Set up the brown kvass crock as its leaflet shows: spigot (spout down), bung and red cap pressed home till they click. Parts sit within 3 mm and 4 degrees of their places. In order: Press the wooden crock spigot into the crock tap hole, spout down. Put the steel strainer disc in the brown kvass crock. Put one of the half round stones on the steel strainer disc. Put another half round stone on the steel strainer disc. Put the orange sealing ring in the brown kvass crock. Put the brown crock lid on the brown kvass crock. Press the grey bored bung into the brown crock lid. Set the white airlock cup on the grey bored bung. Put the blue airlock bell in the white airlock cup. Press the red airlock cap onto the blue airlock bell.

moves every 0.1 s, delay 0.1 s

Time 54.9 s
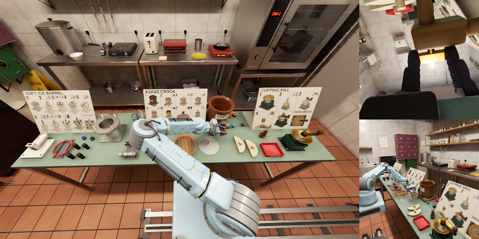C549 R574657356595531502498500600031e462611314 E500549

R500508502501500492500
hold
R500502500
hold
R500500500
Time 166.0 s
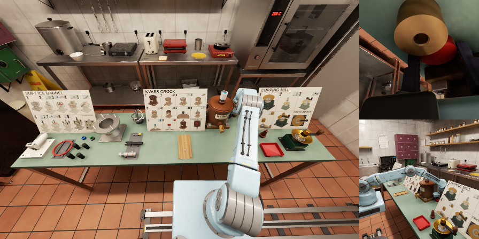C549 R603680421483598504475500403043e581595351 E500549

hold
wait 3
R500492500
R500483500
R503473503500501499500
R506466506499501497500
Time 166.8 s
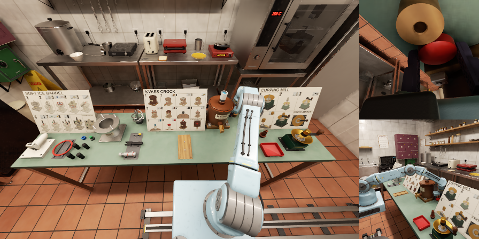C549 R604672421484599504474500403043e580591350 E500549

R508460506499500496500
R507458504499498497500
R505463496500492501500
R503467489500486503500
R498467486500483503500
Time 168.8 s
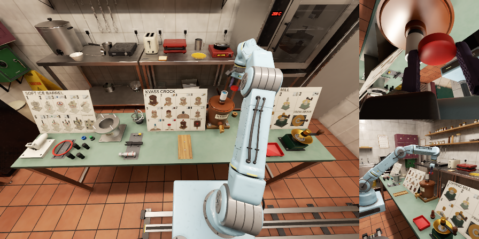C549 R575607408490599486581500442043e565554335 E500549

R475500500500488500500
R483500500500492500500
R492500500500496501500
hold
hold
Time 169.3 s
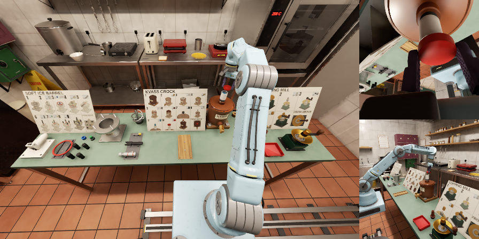C549 R569608408491598485587500451043e561553335 E500549

R507500495e507497495
R515501489
R527501481
R536501475500500499500
R542501470
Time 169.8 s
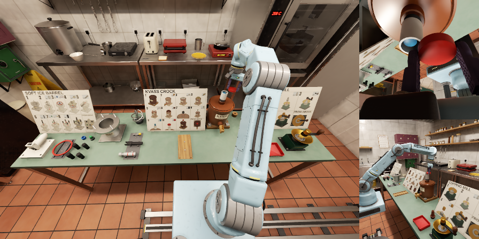C549 R582608399492599485587500451043e567548329 E500549

R544504468
R543513469501500499500
R538524472
R526537479
R516548487
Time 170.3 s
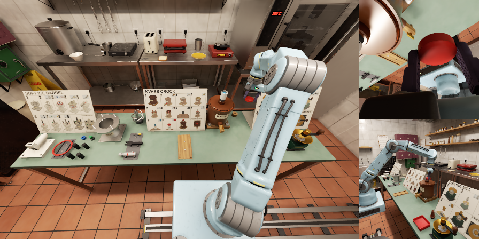C549 R600618385492599486587500451043e575543320 E500549

R508553492501500499500
R504554494
R503554495
R503556496
R502556497
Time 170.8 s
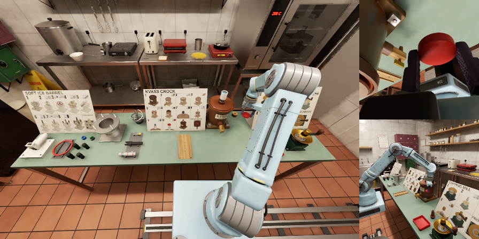C549 R603651381493599487587500451043e580551326 E500549

R501555498501500500500
R501551500
R501548500501500499500e512526515
R500537500501500499500e509520511
R499524500
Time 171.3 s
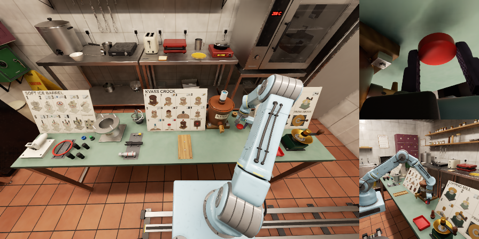C549 R603675381493599488587500451043e586564335 E500549

R500510500
R500503500
hold
hold
hold
hold
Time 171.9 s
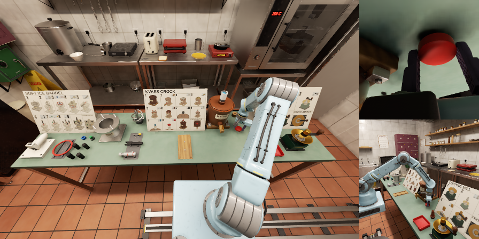C549 R603677381493599488587500451043e586566336 E500549

hold
R500499500
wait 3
R500504500
R500508500
R500508500
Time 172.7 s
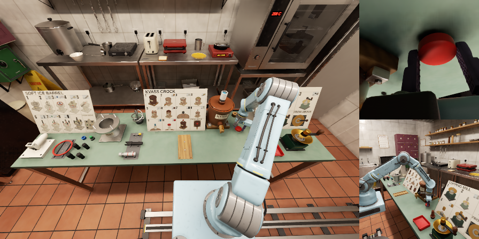C549 R603679381493599488587500451043e587567336 E500549

R500505500
R500503500501500500500
hold
hold
R500500500500500500510
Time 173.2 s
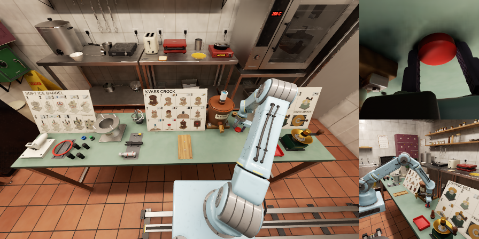C549 R603680381493599489587501451043e587568336 E500549

R500500500500500500508
hold
hold
R500499500
R499493500
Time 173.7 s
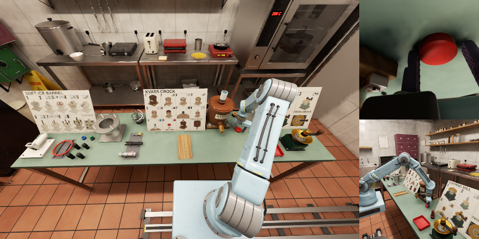C549 R603680381493599489587501451051e587567336 E500549

R498483501500500500507
R499469501
R500458500
R499450500501500499500
R497447502
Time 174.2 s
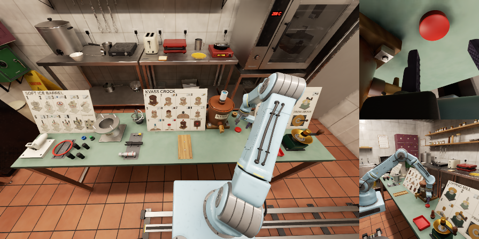C549 R603662381494599490587500451058e583556330 E500549

R493446504501500499500
R489449507
R483450511501500499500
R479452514
R477454515501500500500
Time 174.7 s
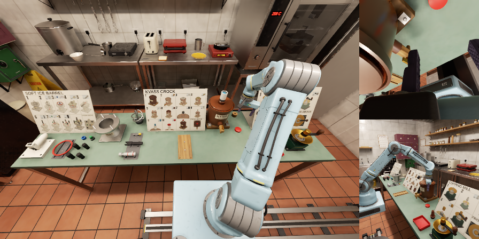C549 R594632387496600492587500451058e574544322 E500549

R476454516501500500500
R476454516501500499500
R476455516
R475454516501500500500
R476456515502500500500
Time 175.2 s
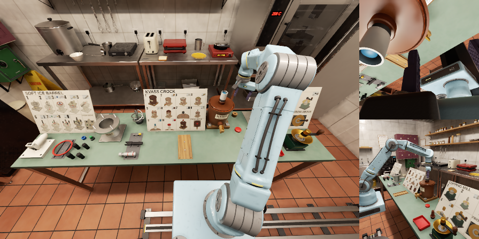C549 R582609395497600494587500450058e565540320 E500549

R476454516
R475455516501500499500
R474459518501500499500
R473467518502499499500
R481501514502500499500
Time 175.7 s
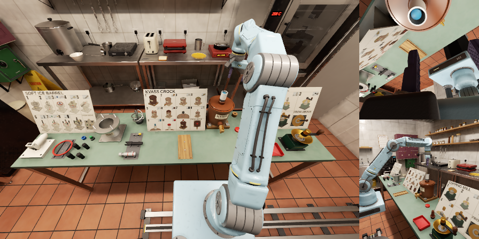C549 R567585405499600498587500451058e558542325 E500549

R489534509502500499500
R496550504
R499548501501500500500
R500536500
R500523500501500500500
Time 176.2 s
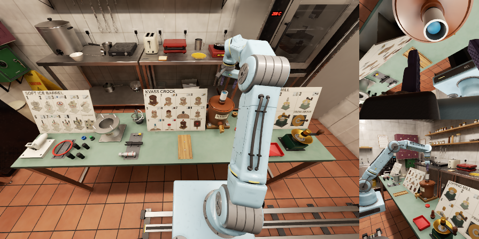C549 R565606406499600499587500451058e557543326 E500549

R500511500
hold
R500500500
hold
R500501500500500499491
R502506499
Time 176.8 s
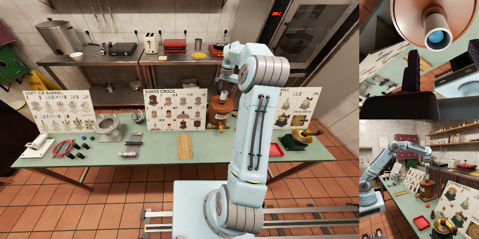C549 R565609406500600500587500451056e557543326 E500549

R503512499e506501500
R503518499
R503523499
R501524499
R501522499
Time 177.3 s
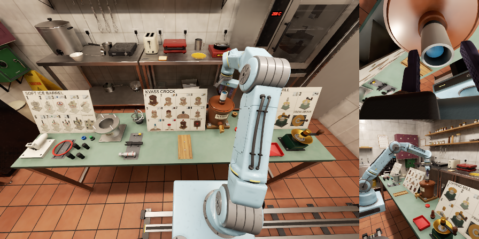C549 R567619406500600500587500451049e559545327 E500549

R501516499
R502509499
R501504499
hold
hold
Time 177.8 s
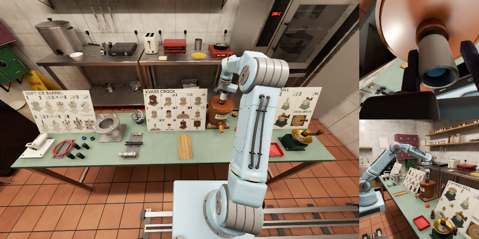C549 R567624405500600500587500451049e560546328 E500549

R500500500500500500460
R500500500500500500460
R500500500500500500460
R500500500500500500461
hold
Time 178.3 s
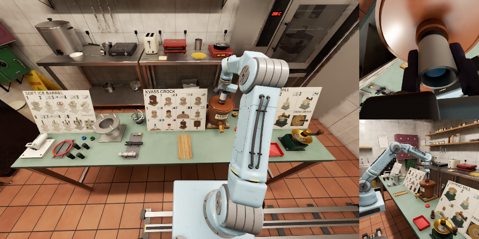C549 R567624405500600500587500451036e560546328 E500549

hold
hold
R500500500
R501500499
hold
R502500499
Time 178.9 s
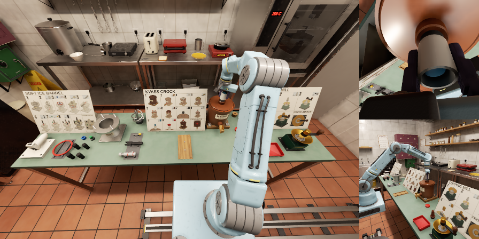C549 R567624405500600500587500451036e560545328 E500549

hold
hold
R501500499500500500500
hold
hold
R502500499
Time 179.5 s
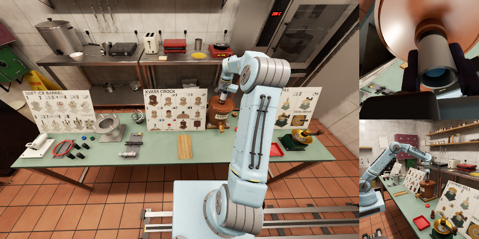C549 R568624405500600500587500451036e560545328 E500549

R502500498
hold
hold
R502500499
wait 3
R502500498
R501500499
R500500500499500500510
R499500500499500500509
hold
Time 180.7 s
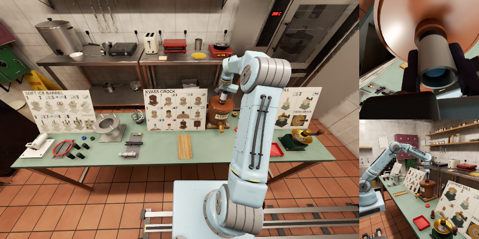C549 R568624405499600500587500451041e560545328 E500549

R500500500
R500499500
R499494501
R498487501
R498478501
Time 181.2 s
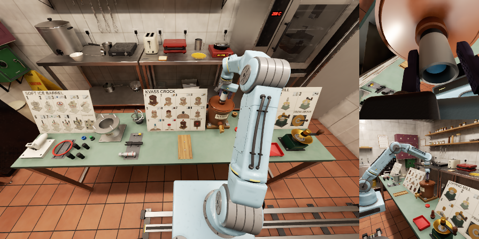C549 R567621405500600500587500451045e560545327 E500549

R499473500
R500474500
R500481500
R500491500
hold
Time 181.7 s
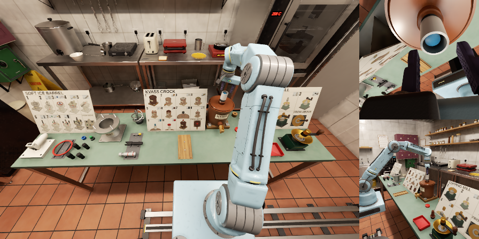C549 R567610405500600500587500451045e559543325 E500549

hold
hold
R506502497
R511504494
R514506493
R512507494
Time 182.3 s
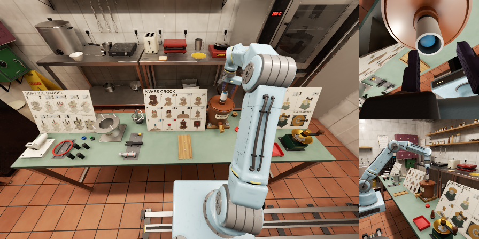C549 R570611403500600500587500451045e560542324 E500549

R507507497
R503508499
R500508500
R500507500
hold
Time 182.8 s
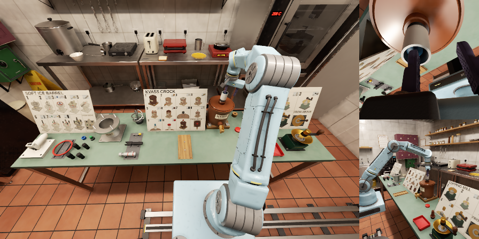C549 R573615402500600500587500451045e561542324 E500549

hold
R500501500
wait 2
R501501499
hold
R501501498
hold
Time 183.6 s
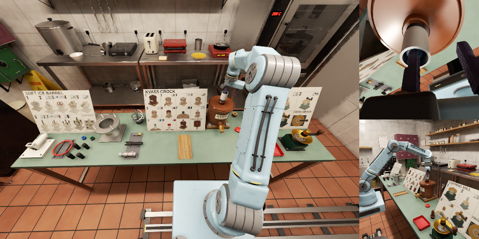C549 R573616402500600500587500451045e562542324 E500549

hold
R501500500
R501497500
R500492500
R496490501
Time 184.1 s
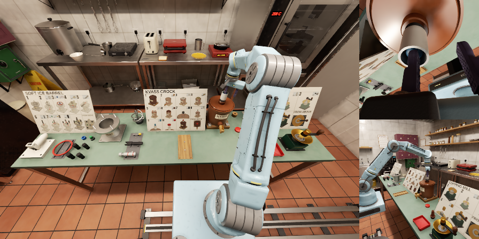C549 R573615401500600500587500451045e561542323 E500549

R493491503
R491495506
R490498506
R493500504
hold
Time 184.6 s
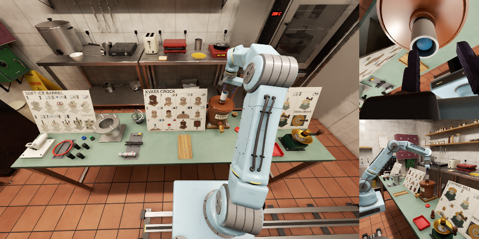C549 R569612404500600500587500451045e559542325 E500549

hold
R501492499
R503484497500499500524
R514484487501493500500
R526489477500487500500
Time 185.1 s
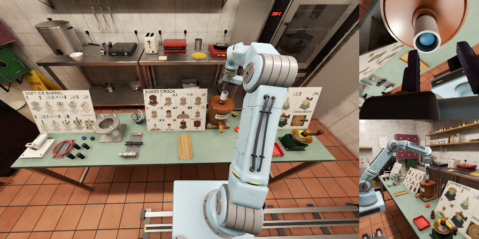C549 R570608403500600500588500453047e561540321 E500549

R534494470500484500500
R536498467500482500500
R537501466500481500500
R536504467500481499500
R529514474500481499500
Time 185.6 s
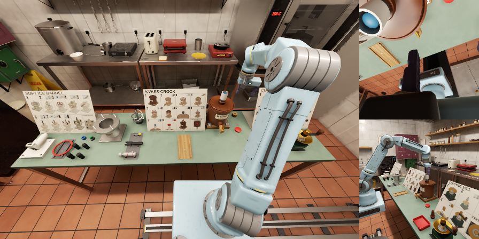C549 R589606386500600500599500484069e569532308 E500549

R520526481500481500500
R513539489499481500500
R509547492499481500500
R506550494500482500500
R506550494501482500500
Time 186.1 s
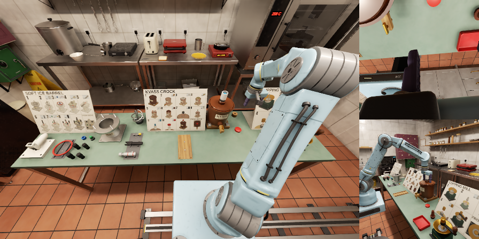C549 R598625377500600499598501520069e576536309 E500549

R507549494500482499500
R507549494500481499500e521518513
R506549494500481500500
R507549494500482500500
R506548495500482500500
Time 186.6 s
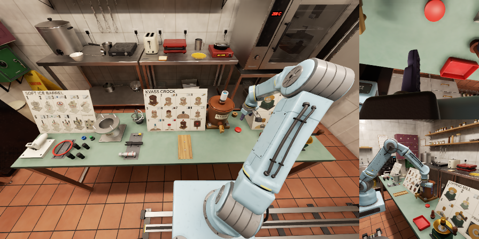C549 R601652374500600499585500553069e587546317 E500549

R506543495501484500500
R505533495501488500500
R503521497500492500500
R501510498
hold
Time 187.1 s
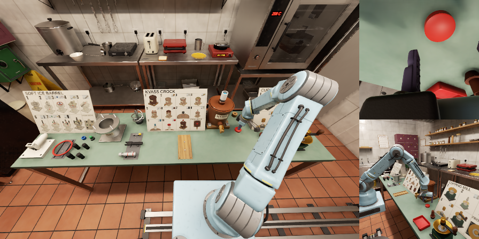C549 R603670372500600500570500571069e593554322 E500549

R500500500
hold
R500501501500500500487
R500507503
R500513506
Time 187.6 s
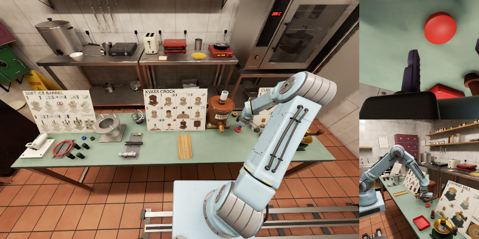C549 R603671372500600500570500571057e594555323 E500549

R500517506
R501518505
R501516503
R501513501
R501507501
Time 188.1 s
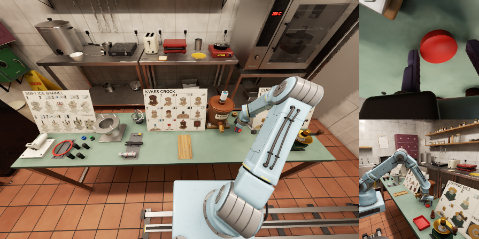C549 R604680374500600500570500571056e595562328 E500549

hold
hold
R499500500500500500460
R500500500500500500460
R500500500500500500460
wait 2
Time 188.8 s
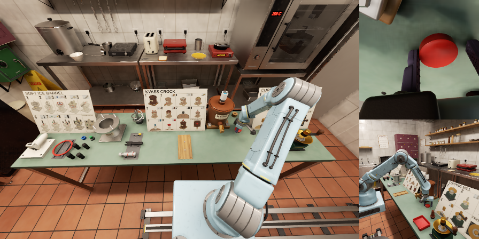C549 R604680375500600500570500571054e595562328 E500549

R500500500500500500460
R500500500500500500490
R500500500500500500490
R500500500500500500490
hold
